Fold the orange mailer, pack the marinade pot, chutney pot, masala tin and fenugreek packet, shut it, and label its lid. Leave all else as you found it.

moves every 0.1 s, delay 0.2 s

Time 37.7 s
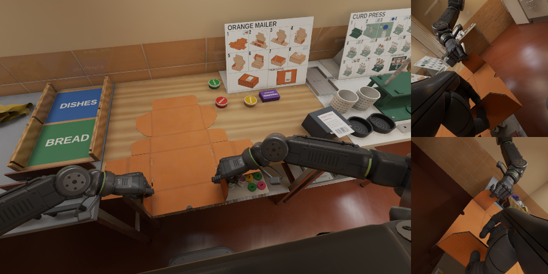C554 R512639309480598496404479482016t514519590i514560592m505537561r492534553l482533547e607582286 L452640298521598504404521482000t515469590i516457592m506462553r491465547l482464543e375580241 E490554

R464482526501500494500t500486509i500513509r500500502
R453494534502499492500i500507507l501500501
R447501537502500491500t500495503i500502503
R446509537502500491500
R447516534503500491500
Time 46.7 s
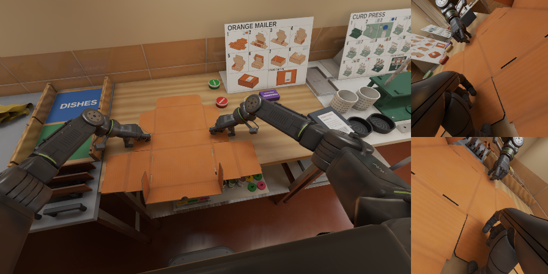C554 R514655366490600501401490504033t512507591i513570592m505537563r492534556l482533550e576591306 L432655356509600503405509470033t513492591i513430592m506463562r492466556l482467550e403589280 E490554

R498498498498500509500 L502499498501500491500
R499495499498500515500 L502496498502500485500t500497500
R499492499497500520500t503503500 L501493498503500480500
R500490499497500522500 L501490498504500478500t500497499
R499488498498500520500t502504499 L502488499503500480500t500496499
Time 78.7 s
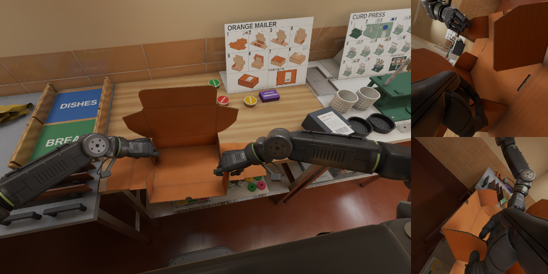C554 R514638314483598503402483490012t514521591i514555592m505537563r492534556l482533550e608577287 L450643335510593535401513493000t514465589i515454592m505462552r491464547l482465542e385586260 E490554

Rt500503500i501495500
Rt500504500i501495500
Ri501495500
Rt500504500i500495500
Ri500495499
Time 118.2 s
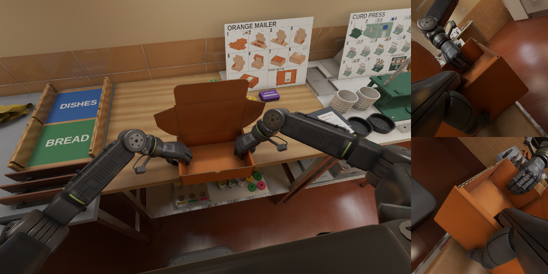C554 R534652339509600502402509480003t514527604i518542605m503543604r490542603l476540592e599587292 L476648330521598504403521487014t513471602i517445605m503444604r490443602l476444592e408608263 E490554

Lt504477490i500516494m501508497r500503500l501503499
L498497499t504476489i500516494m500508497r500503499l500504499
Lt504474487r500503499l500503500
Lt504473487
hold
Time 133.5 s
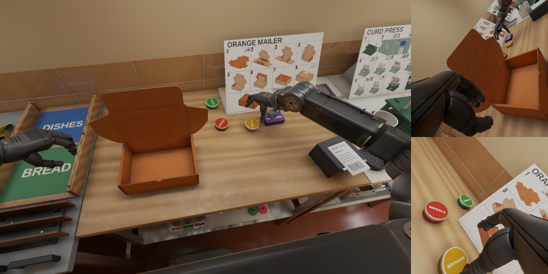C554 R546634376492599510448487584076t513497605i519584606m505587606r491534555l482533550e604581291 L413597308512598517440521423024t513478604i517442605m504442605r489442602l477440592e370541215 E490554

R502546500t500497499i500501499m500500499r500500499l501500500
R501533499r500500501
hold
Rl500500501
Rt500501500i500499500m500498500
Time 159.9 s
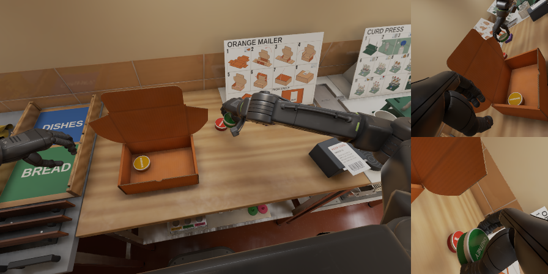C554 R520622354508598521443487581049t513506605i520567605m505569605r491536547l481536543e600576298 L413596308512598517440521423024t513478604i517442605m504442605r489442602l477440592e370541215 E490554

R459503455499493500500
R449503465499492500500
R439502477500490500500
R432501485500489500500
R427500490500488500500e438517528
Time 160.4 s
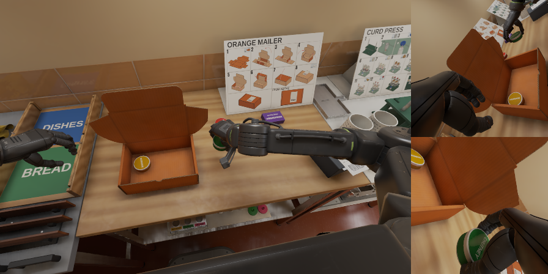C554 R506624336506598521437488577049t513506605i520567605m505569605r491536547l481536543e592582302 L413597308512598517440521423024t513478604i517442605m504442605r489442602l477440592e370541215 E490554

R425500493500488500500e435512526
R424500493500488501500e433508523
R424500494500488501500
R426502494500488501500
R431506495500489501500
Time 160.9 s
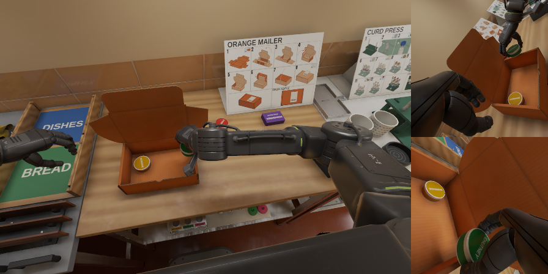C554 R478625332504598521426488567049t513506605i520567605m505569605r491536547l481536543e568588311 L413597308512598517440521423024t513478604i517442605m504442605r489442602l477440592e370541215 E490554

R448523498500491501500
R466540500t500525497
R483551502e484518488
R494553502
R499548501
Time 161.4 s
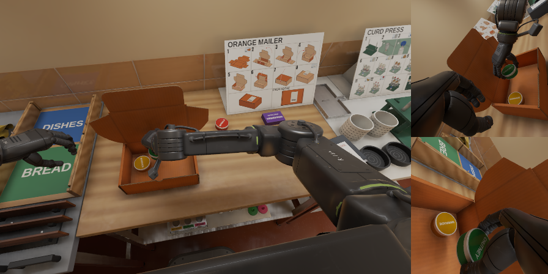C554 R456632331501598521419489557049t513506605i520567605m505569605r491536547l481536543e551592311 L413597308512598517440521423024t513478604i517442605m504442605r489442602l477440592e371541215 E490554

R502541501t501519498i499492499m500492499
R502528500t500506500i500497500m500497500
R502516500t500499500i500501500m500501500
Rt500499500i500501500
Rt500499500i500502500m500502500
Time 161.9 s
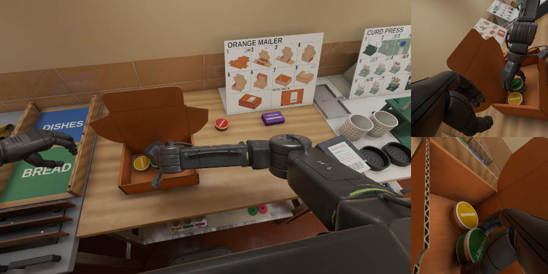C554 R455649332500598521419488557051t512505605i520568605m505569606r491536547l481536543e549598307 L413597308512598517440521423024t513478604i517442605m504442605r489442602l477440592e370541215 E490554

Rt500498500i500502500m500502500
Rt500497500i500504500m500504500
Rt500497500i500504500m500503500
Rt500499500i500502500
Rt500501500
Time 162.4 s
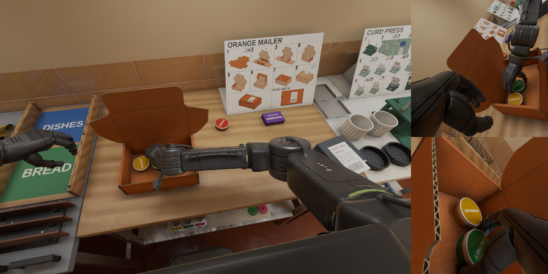C554 R455650332500598521419488557059t512501605i520572605m505573605r491536547l481536543e549598307 L413597308512598517440521423024t513478604i517442605m504442605r489442602l477440592e370541215 E490554

Rt500502500
hold
Ri500502500m500501500r500499502l500499502
Rt500501500r500499503
Ri500502500l501498504
R501496499
R501477498r500500502
R502455496l500500501e503483514
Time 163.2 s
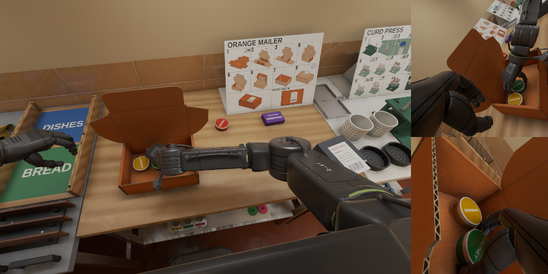C554 R455650332500598521419488557060t512503605i520575605m505575605r491535550l482534546e549598307 L413597308512598517440521423024t513478604i517442605m504442605r489442602l477440592e370541215 E490554

R504439496l500500501e506476518
R510435496t500497500i500503500m500503500r500500502l500500501e510473519
R524447498499499501500t500492500i500509500m500509500l500500501
R541462501497499501500t500491500i500509500m500510500l500500501
R557478504496499502500i500506500r500500502l501500501
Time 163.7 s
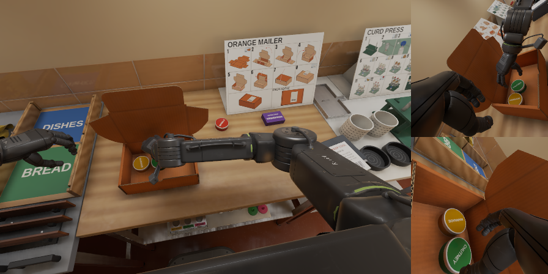C554 R456632331500598521419487557064t512501605i520577606m505577606r491535552l482533548e553590312 L413597308512598517440521423024t513478604i517442605m504442605r489442602l477440592e370541215 E490554

R568489507495500503500l501500501
R574495508495500503500e575483485
R577498508495500504500r500499501l500500501e576479479
R577498508495499503500
R577499508494499504500
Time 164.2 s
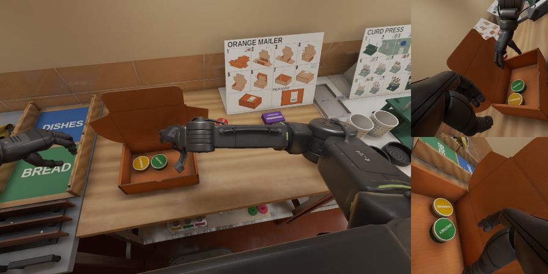C554 R478625333496599517419487557080t512493604i520586606m505586605r491535555l482533549e577585309 L413597308512598517440521423024t513478604i517442605m504442605r489442602l477440592e370541215 E490554

R575499511494500503500
R571500516495500503500
R562501526496500503500
R552503536497500502500
R540505549
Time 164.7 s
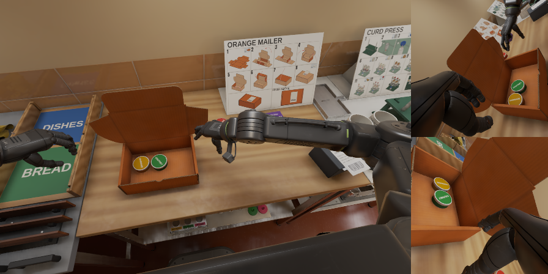C554 R505625338492599510419488557080t512493604i520586606m505586605r491534555l482533550e601575298 L413597308512598517440521423024t513478604i517442605m504442605r489442602l477440592e370541215 E490554

R529506559
R517507567
R507507570e472499527
R497508568501501500500e463503531
R490511563501502500500
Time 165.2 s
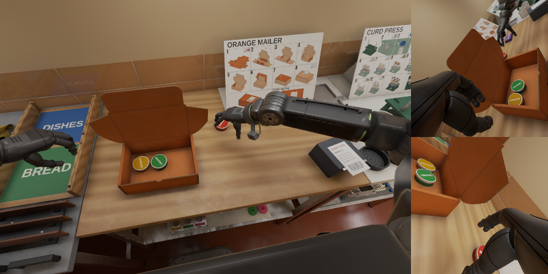C554 R518628358490599507419488557080t512493604i520585606m505586605r491534555l482533550e600571301 L413597308512598517440521423024t513478604i517442605m504442605r489442602l477440592e370541215 E490554

R489522546
R492533529
R496531513
hold
hold
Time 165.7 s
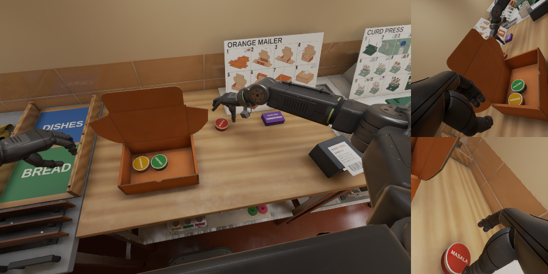C554 R516635377490599507420488558080t512493604i520586606m505586605r491534555l482533550e587575309 L413597308512598517440521423024t513478604i517442605m504442605r489442602l477440592e370541215 E490554

hold
hold
hold
hold
hold
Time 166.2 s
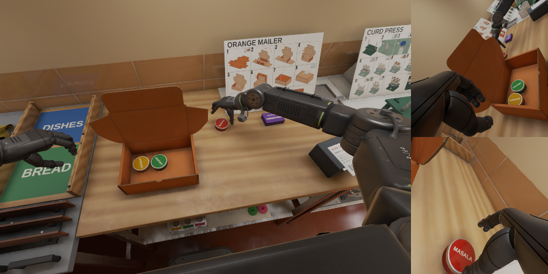C554 R515639378490599508420488559080t512493604i520586606m505586605r491534555l482533550e586577309 L413597308512598517440521423024t513478604i517442605m504442605r489442602l477440592e370541215 E490554

R500500498
hold
hold
R500499499
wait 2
R501512499
R501524498
R501533498
R501532499
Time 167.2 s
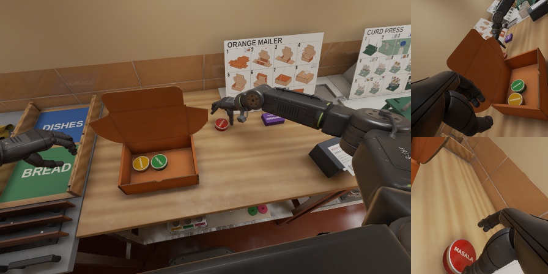C554 R515642378490599508420488558080t512493604i520586606m505586605r491534555l482533550e585578309 L413597308512598517440521423024t513478604i517442605m504442605r489442602l477440592e370541215 E490554

R501523499
hold
hold
Rt500503500i500499500m500498500
Rt500505500i500497500m500496500
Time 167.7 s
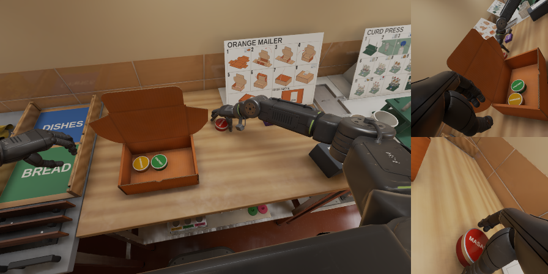C554 R515650378490599508420488558080t512493604i520586606m505586605r491534555l482533550e582583308 L413597308512598517440521423024t513478604i517442605m504442605r489442602l477440592e370541215 E490554

Rt500505500m500496500
Rt500504500i500497500m500495500
Rt500505500i500496500m500495500
Rm500495500
Rt500505500i500497500m500495500
Rt500505500i500497500m500495500
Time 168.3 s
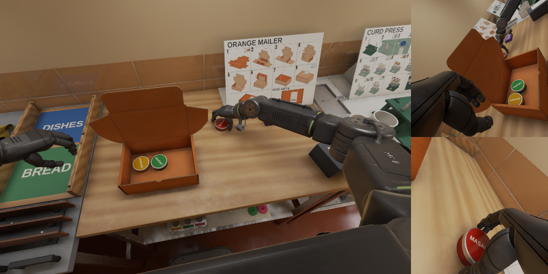C554 R515651378490599508420488559065t513501605i520579606m505578605r491534555l482533550e582583308 L413597308512598517440521423024t513478604i517442605m504442605r489442602l477440592e370541215 E490554

Rt500505500i500497500m500495500
Rt500504500i500497500m500495500
Rt500499500i500497500m500500499
Rt500499500i500497500
Ri500497500
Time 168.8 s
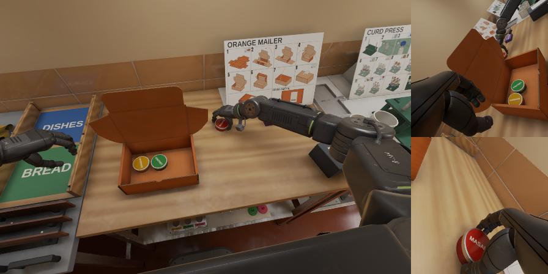C554 R515650378490599508420488559055t513506605i520575606m505573606r491534555l482533550e582583308 L413597308512598517440521423024t513478604i517442605m504442605r489442602l477440592e370541215 E490554

Ri500497500
Ri500497500m500500501
Ri500496500
Rt500508500i500498500m500496500
Rt501518499i500494500m500492499r500500498l500500498
R501498499t501525497i499491499m500489498l501500498
R501491499t501522497i499489499r500500497
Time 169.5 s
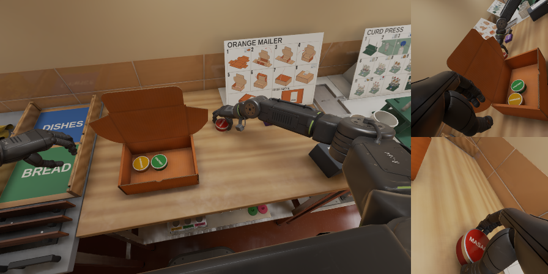C554 R515650378490599508420488559052t513507605i520571606m505572605r491534555l482533550e582583308 L413597308512598517440521423024t513478604i517442605m504442605r489442602l477440592e370541215 E490554

R500482499t501523496i499487498m500487497l501501498
R500469499m500487498r500500498e510483503
R501458499i499488499m500488498r500500498l500500498e513477504
R501450499r500500498l500500498
R501449498
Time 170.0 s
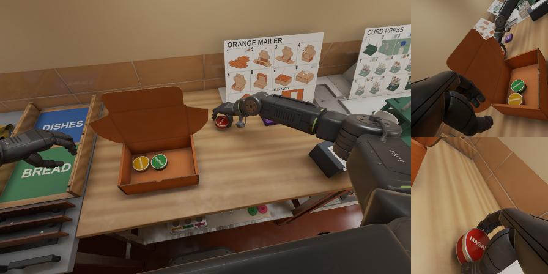C554 R515643378490599508420488559050t512508605i520570605m505571605r491534551l482534546e585578309 L413597308512598517440521423024t513478604i517442605m504442605r489442602l477440592e370541215 E490554

R501460498r500501498l500500498
hold
R500489499
Rt502523496r500501498l500501499
hold
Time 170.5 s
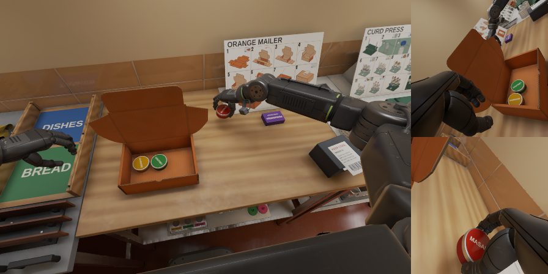C554 R515630378490599508420488559050t513508605i520570605m505571605r492535549l482534544e589572309 L413596308512598517440521423024t513478604i517442605m504442605r489442602l477440592e370541215 E490554

hold
R507497478500499500500
R512496458
R514494440
R509493432500499501500
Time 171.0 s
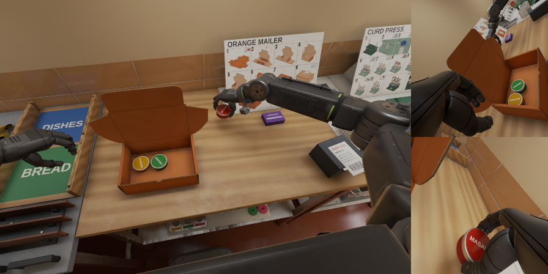C554 R517629374491599508420488558050t513508604i520570605m505571605r492535547l482535543e592571307 L413597307512598517440521423024t513478604i517442605m504442605r489442602l477440592e370541214 E490554

R500491429
R491491429499498501500
R480492434499497500500e513499487
R471493440499495500500e502504496
R460494450499492500500
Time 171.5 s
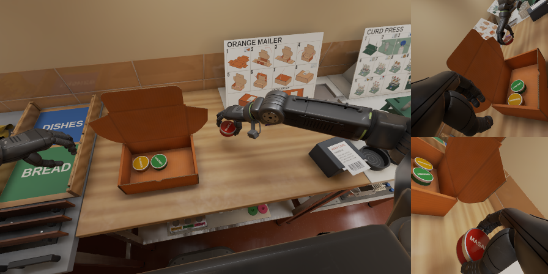C554 R516626349490599508419487557050t513508604i520570605m505571605r492535547l482535543e604570297 L413596308512598517440521423024t513478604i517442605m504442605r489442602l477440592e370541215 E490554

R451496458499488500500
R442497467500485500500
R436498473500483500500
R432498477500482501500
R431498478500482501500e444510532
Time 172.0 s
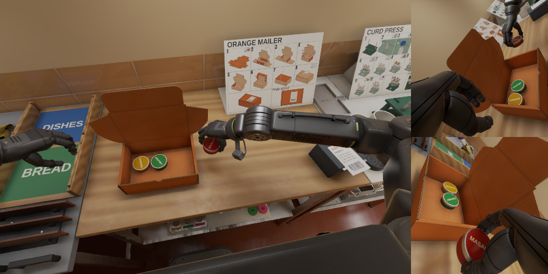C554 R498625333490599506411488544050t513508604i520570605m505571605r492535547l482535543e595575303 L413597308512598517440521423024t513478604i517442605m504442605r489442602l477440592e370541215 E490554

R430499478500481501500
R431499478500481500500
R430499479500481500500
R431499479500482501500
R435503480500483501500
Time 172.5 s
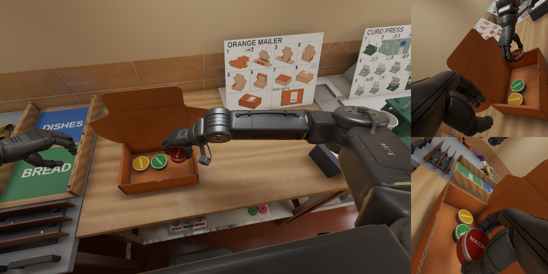C554 R471625325489599503403488521050t513508604i520570605m505571605r492535547l482535543e573579314 L413597308512598517440521423024t513478604i517442605m504442605r489442602l477440592e370541215 E490554

R442509480500484501500
R458526484500488501500
R475542487e471518494
R490550492
R498550494
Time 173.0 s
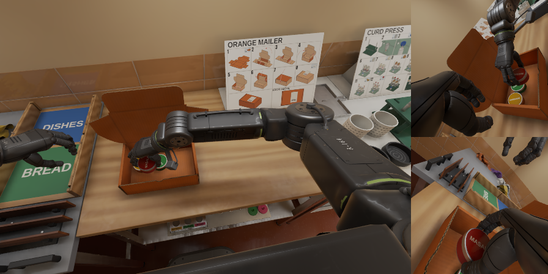C554 R451631319488599500401488503050t513508604i520570605m505571605r492535547l482535543e553582317 L413597308512598517440521423024t513478604i517442605m504442605r489442602l477440592e371541215 E490554

R501545497
R502538498t500518498i499491499m500492499r500501500
R502526498t500506500i500497500m500497500r500501500
R502514499501500500500t500499500i500501500m500501500r500499500
R501505499t500499500i500501500m500501500r500499500
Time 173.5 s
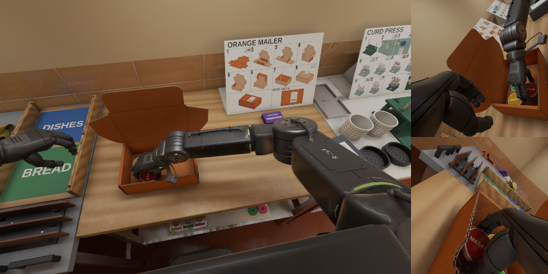C554 R450648317488599500401488502051t513507604i520570605m505571605r492536547l482535543e550589313 L413597308512598517440521423024t513478604i517442605m504442605r489442602l477440592e370541215 E490554

Rt500499500i500502500m500502500
Rt500498500i500502500m500502500
Rt500495500i500504500m500504500r500500501l500500501
Rt500497500m500503500r500499503l500499503
Rt500499500m500501500
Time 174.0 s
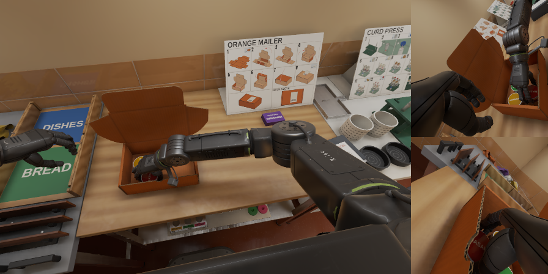C554 R450650317488599501401488502058t513503605i520574605m505575605r492535548l481535543e550590313 L413597308512598517440521423024t513478604i517442605m504442605r489442602l477440592e370541215 E490554

Rr500499505l501499504
Rl501499503
Rt500501500r500500504l501499503
Rr500500502
Rr500500502
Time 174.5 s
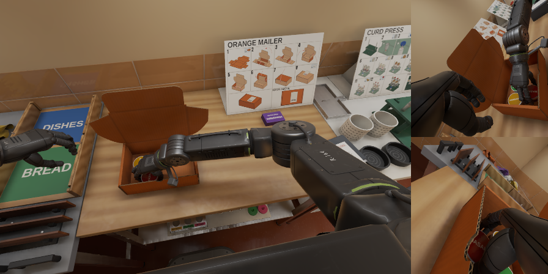C554 R450650317488599501401488502061t513503604i520576605m505576605r492534555l482533549e550590313 L413597308512598517440521423024t513478604i517442605m504442605r489442602l477440592e370541215 E490554

Rr500500501l500500501
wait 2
R501478501
R501456502
R503438504500501500500
R508436504500502500500t500497500i500503500m500503500
R521447507500507500500t500492500i500508500m500508500e524474511
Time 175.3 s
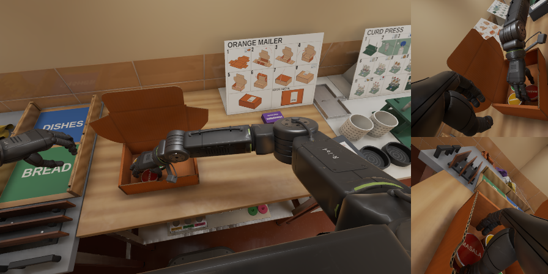C554 R450640318488599501401488502060t513503604i520576605m505576605r492534556l482533550e552586315 L413597308512598517440521423024t513478604i517442605m504442605r489442602l477440592e370541215 E490554

R536462510500512500500m500507500
R553478514500517500500
R564488516500520500500
R570495518500522500500
R572498518499523500500
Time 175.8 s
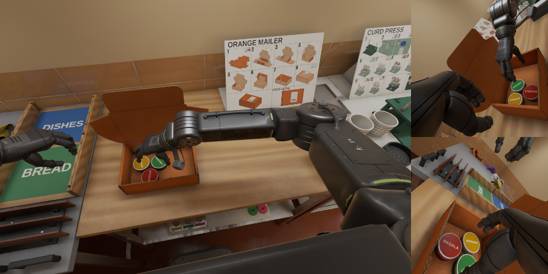C554 R463625323488599503402487517076t513495604i520584605m505583605r492534556l482533550e566580316 L413597308512598517440521423024t513478604i517442605m504442605r489442602l477440592e370541215 E490554

R572499519500524500500
R572500519500524500500
R572500521500523499500
R571500523500523499500e551485470
R570501526500522499500
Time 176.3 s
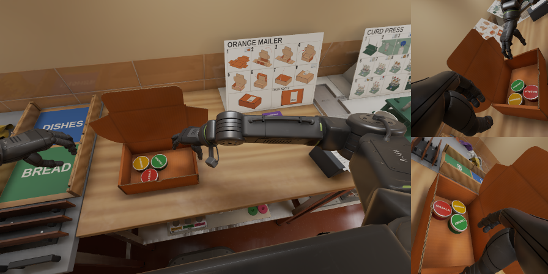C554 R489625330488599506412487546076t513495604i520584605m505583605r492534556l482533550e589579306 L413597308512598517440521423024t513478604i517442605m504442605r489442602l477440592e370541215 E490554

R568501529500522500500
R566502531500521500500
R564502533500520500500
R563502536500519499500
R562503539500519499500
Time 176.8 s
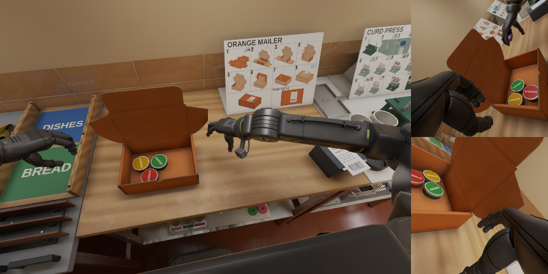C554 R514625341491599509428487569076t513495604i520584605m505583605r492534556l482533550e605573295 L413597308512598517440521423024t513478604i517442605m504442605r489442602l477440592e370541215 E490554

R560503541500519499500
R559503543500518500500
R558503545500518500500
R557503547501517500500
R557503547501517500500e501494501
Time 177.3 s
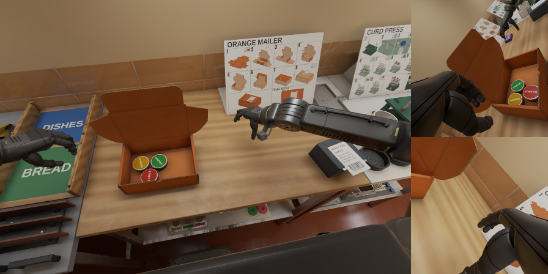C554 R537627357493599510447488584076t513495604i520584605m505583605r492534556l482533550e611569289 L413597308512598517440521423024t513478604i517442605m504442605r489442602l477440592e370541215 E490554

R556504548501517499500e498495505
R556504548501517499500
R555504548501517499500
R553506545500517500500
R549510542501515500500
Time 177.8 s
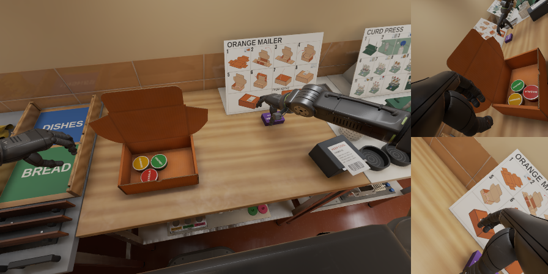C554 R559629376496599511467488594076t513495604i520584605m505583605r492534556l482533550e610567290 L413597308512598517440521423024t513478604i517442605m504442605r489442602l477440592e370541215 E490554

R536522531501511500500
R523533519501507499500
R511531508
hold
hold
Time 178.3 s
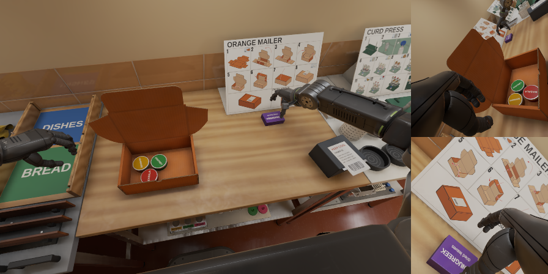C554 R572637388497599512480488597076t513495604i520584605m505583605r492534556l482533550e606571294 L413597308512598517440521423024t513478604i517442605m504442605r489442602l477440592e370541215 E490554

hold
hold
hold
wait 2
R498512498
R497524498500499500500
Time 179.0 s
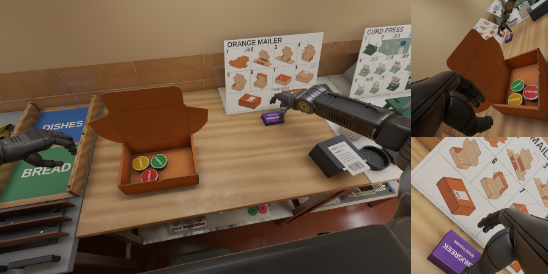C554 R572639388498599512481487597076t513495604i520584605m505583605r492534556l482533550e605572294 L413597308512598517440521423024t513478604i517442605m504442605r489442602l477440592e370541215 E490554

R497533497
R498532498
R499523498
hold
hold
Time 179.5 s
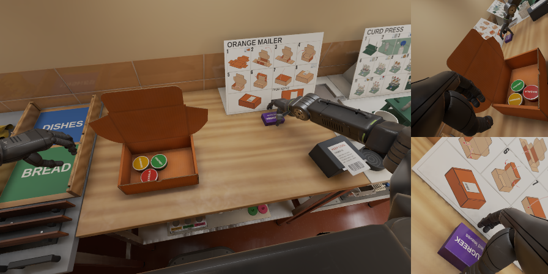C554 R572649387498599512480488597076t513495604i520584605m505583605r492534556l482533550e602577296 L413597308512598517440521423024t513478604i517442605m504442605r489442602l477440592e370541215 E490554

Rt500503500i500497500m500497500
Rt500505500i500495500m500495500
Rt500505500m500495500
Rt500505500i500496500m500495500
Rt500505500i500495500m500495500
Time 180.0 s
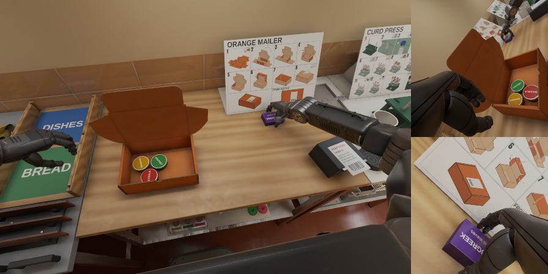C554 R572650387498599512480488597067t513499605i520579605m505579605r492534556l482533550e601578296 L413597308512598517440521423024t513478604i517442605m504442605r489442602l477440592e370541215 E490554

Rt499505500m500495500
Rt500505500i500496500m500495500
Rt500504500i500495500m500495500
Rt500504500m500495500
Rt500499500i500495500m500501500
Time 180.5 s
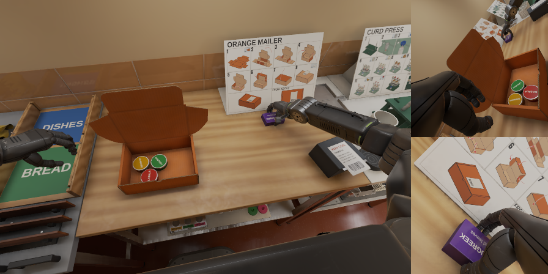C554 R572650387498599512480488597053t513506605i520572605m505572605r492534556l482533550e601578296 L413597308512598517440521423024t513478604i517442605m504442605r489442602l477440592e370541215 E490554

Rt500508500i500497500m500497500r500500499l500500499
Rt501518499i499494500m500493499r500500497l500500498
R500498499t501525497i499491500m500489498l501500498
R500492499i499490499r500500498l501500498
R500482499t501523496i499487498m500487497r500500498l501500498
R500469499r500500498
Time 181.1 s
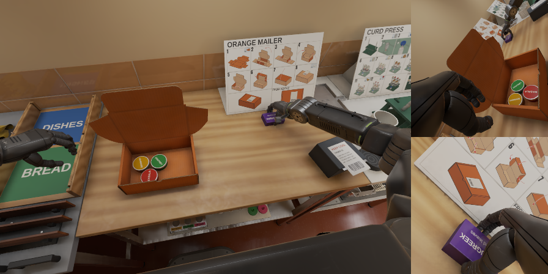C554 R571650387498599512480488597050t513509605i520571606m505571605r492534553l482533548e601577296 L413597308512598517440521423024t513478604i517442605m504442605r489442602l477440592e370541215 E490554

R500458499i499488499r500500498l500500498
R500449499e513476497
R500449499t502524496i499489499m499489498r500500498l500500498
R500461499
R500477499
